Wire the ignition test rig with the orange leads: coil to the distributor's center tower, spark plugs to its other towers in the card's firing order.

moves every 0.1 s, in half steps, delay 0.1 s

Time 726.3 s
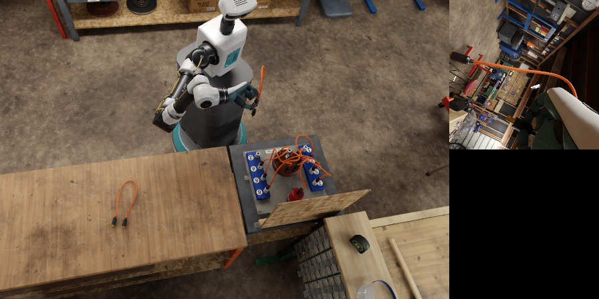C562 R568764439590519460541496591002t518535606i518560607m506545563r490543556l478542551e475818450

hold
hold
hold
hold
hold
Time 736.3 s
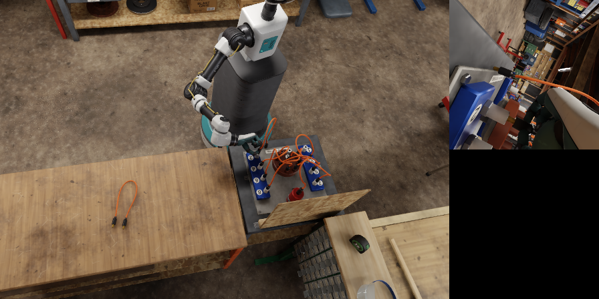C562 R588856432575525438564500577002t518535606i518560607m506545563r490543556l478542551e506854513

R500504503
hold
hold
hold
hold
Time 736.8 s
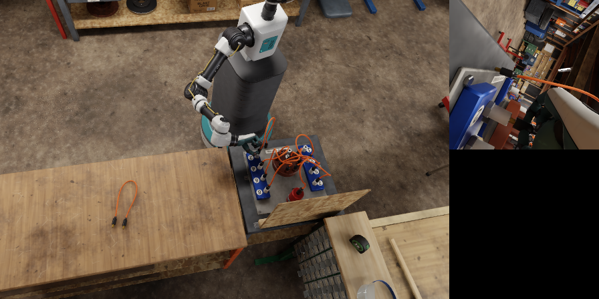C562 R588857432575525438563500577002t517535606i518560607m506545563r490543556l478542551e507854513

hold
hold
R500506500503500500500
R498512499
R497514498
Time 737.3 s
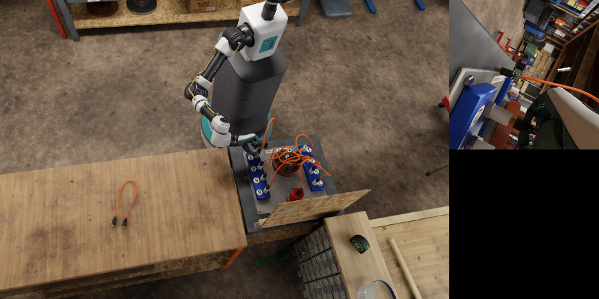C562 R588857432575525439563499577002t517536606i518560607m506545563r490543556l478542551e507854513

R496510499
R497510500502500501500
hold
R498508499
hold
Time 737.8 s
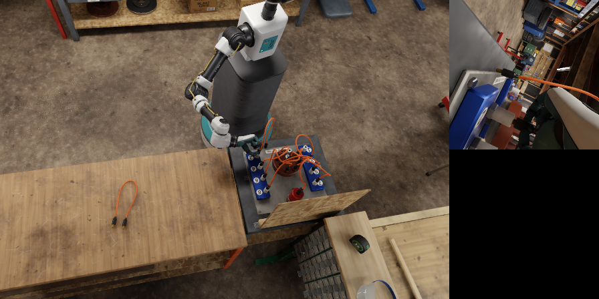C562 R588858432575525439563498577002t516536605i518561607m506545563r490543556l478542551e507854513

hold
hold
hold
hold
hold
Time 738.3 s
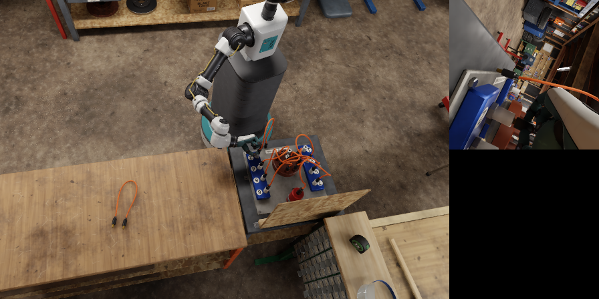C562 R588858432575525439563498577002t516536605i518561607m506545563r490543556l478542551e507854513

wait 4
R497512498
R495518496
R495522496
R495524496502502504500t506526479i508467476
hold
hold
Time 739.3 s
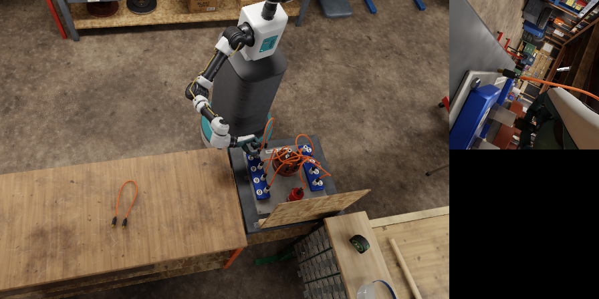C562 R588860431575526439564498577001t515538605i518562607m506545563r490543556l478542551e508855513

hold
R497514498
hold
hold
hold
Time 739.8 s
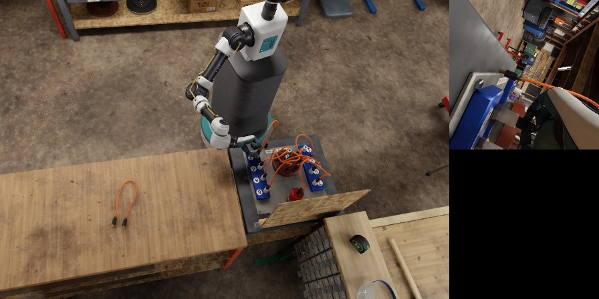C562 R587860431575526439564498577000t515539605i518563608m506545563r490543556l478542551e508855513

R497514498500500500500
hold
R498510499
R500504500
R500496503
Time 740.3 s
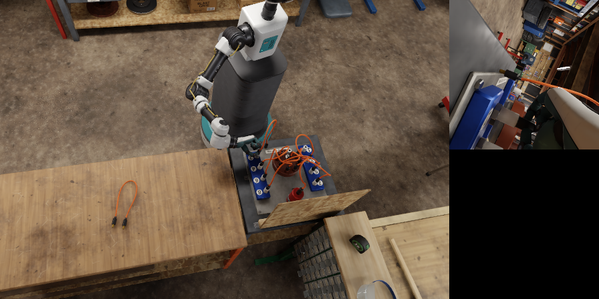C562 R587860431575526439563498577000t515539605i518563608m506545563r490543556l478542551e508855513

R502488504
R504486505497500500500
hold
R502488507498500499500
hold
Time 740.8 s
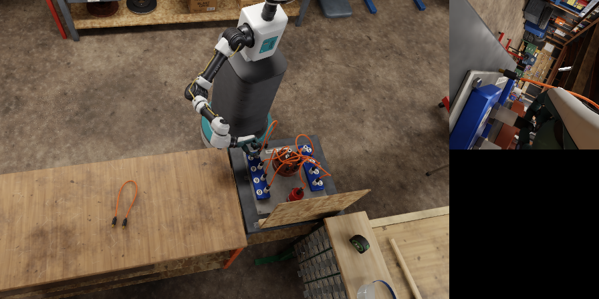C562 R588859431575526439564499577000t517538605i518563608m506545563r490543556l478542551e507855514

hold
hold
R502492504t503518488i505475486
R502496504t500505498i501493498
R504496505t500499500i500501500
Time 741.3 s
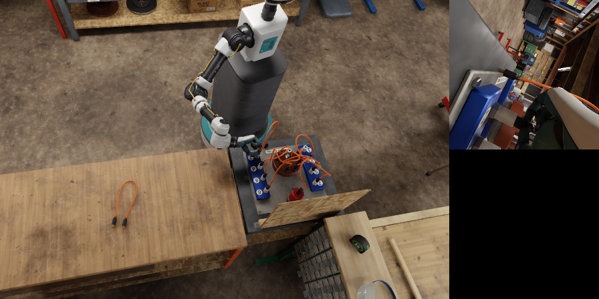C562 R588859431575525439563499577001t518537606i518561608m506545563r490543556l478542551e507854514

R504496505t500498500i500505500
R497494510t500494499i499507499m500500501r500500501l500500501
R485492517t499489500i499508499m500499505r500498504l500498504
R475486524t499489500i499503499m500498507r500499504l500499503
R467482528499500502500t500495501m500499508r500498506l501499504
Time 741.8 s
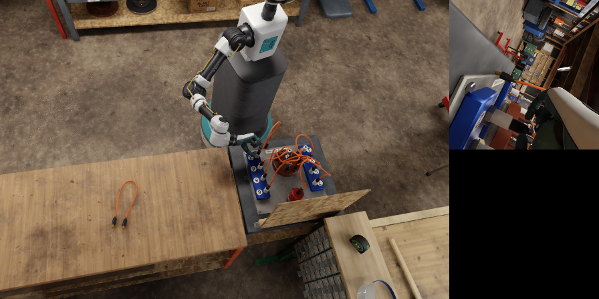C562 R586858434575525439564498577015t517527606i517570608m506544566r490542558l478541553e504853515

R465480531m500500506
R469480529t500502500r500500504l501498504
R481484519m500500502r500500502
Rr500500502l500499503
Rr500500502
